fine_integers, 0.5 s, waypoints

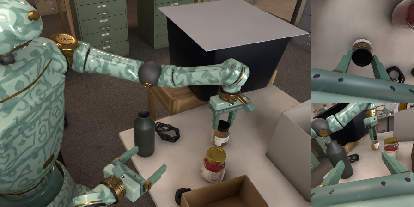R 520 22 130, 34 93 -9, 94 -35 -1, 95. L 703 288 92, 1 0 -100, -78 -63 0, 50. Camera 699 -440 723, -25 74 -62, 95 33 0
52049,2163,12966,-15453,-10704,-14023,9524,70291,28768,9246,28371,-13488,154,4957

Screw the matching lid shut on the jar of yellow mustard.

52038,2256,12974,-15452,-10711,-14011,9524,69320,27890,11057,29399,-11397,155,3969
